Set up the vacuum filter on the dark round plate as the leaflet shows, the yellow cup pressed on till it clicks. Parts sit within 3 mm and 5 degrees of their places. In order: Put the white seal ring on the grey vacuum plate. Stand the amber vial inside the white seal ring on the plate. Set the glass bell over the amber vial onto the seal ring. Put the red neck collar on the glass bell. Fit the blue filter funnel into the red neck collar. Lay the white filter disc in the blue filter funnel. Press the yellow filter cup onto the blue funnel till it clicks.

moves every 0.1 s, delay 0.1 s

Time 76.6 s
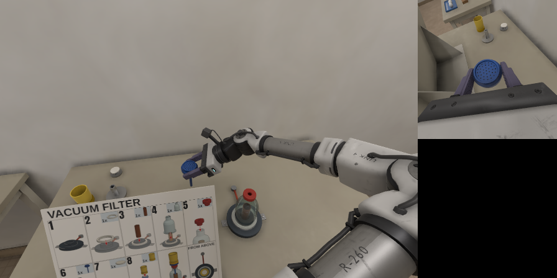C538 R482618355418558505506500600057e575551281

R545469485499510500500e517504444
R545468484499510500500e514506445
R546470483500510500500
R547473481500510500500
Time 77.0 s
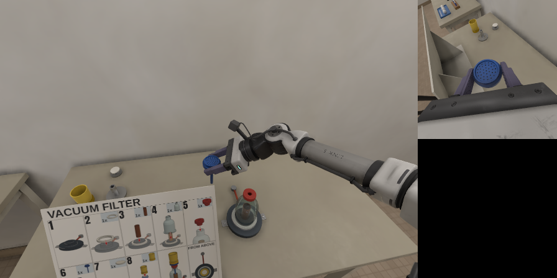C538 R501606349420558516520501598057e582551258

R547478479500511501500e500500446
R546483478500511501500e500509448
R541493480500510500500
R533501484500508500500
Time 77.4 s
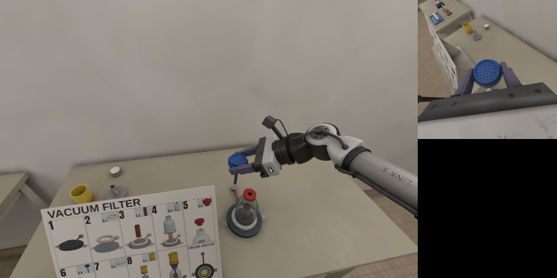C538 R520597341423557528535501594057e583552236

R520508490
R510510495500502500500
R503508499
hold
